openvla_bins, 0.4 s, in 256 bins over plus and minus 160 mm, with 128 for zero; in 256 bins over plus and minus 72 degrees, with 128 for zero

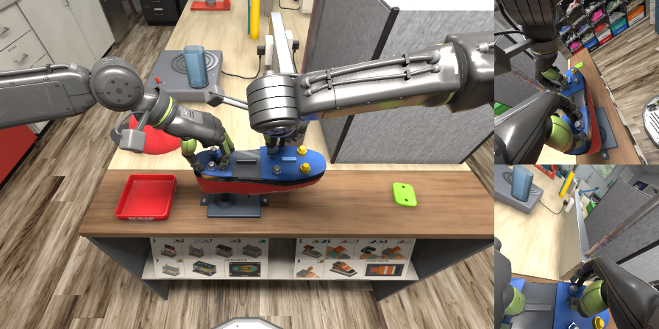R 63 -40 536, 1 61 79, 39 -73 56, 24, tips 15 27 125, 24 66 126, 6 66 125, -10 40 66, -22 40 59. L -76 0 504, 4 65 76, -97 19 -12, 25, tips 15 -27 124, 24 -67 125, 6 -66 125, -10 -40 66, -21 -39 60. Base. Head 0 50. Camera 1392, 0 -64 -77

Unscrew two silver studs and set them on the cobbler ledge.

127 129 128 128 134 135 64 128 128 128 128 128 128 128 128 128 128 128 128 128 128 128 128 128 128 128 134 135 65 128 127 128 128 128 128 128 128 128 128 128 128 128 128 128 128 128 128 128 128
